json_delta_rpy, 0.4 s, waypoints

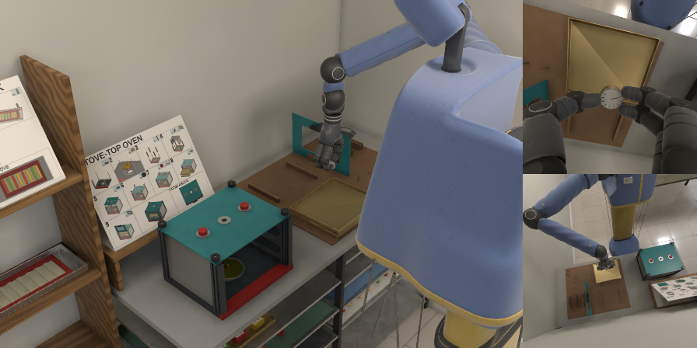R 638 -346 204, 1 0 -100, -16 99 0, 27, tips 0 -25 158, 15 25 160, -15 25 160. Base. Camera -582 1253 1440, 59 -60 -54, -72 -69 -2

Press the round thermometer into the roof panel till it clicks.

{"arm": {"position": {"x": 8.1, "y": 151.5, "z": 29.7}, "rotation": {"roll": 0.1, "pitch": 0.1, "yaw": -0.5}, "grip": 0.08, "thumb": {"thumb_x": 0.0, "thumb_y": 16.9, "thumb_z": -9.5}, "index": {"index_x": 0.0, "index_y": -15.7, "index_z": -7.4}, "middle": {"middle_x": 0.0, "middle_y": -15.7, "middle_z": -7.5}}}
